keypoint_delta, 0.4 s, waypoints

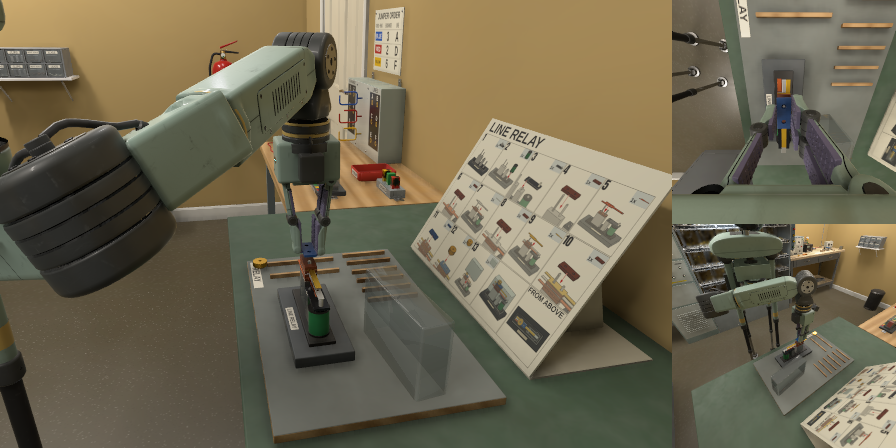R -37 279 648, 1 100 1, 97 -1 23, 17. Base. Camera 1266, 1 37 93, 100 -1 0

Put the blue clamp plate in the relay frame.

R500511500509499502490499498 B500500500
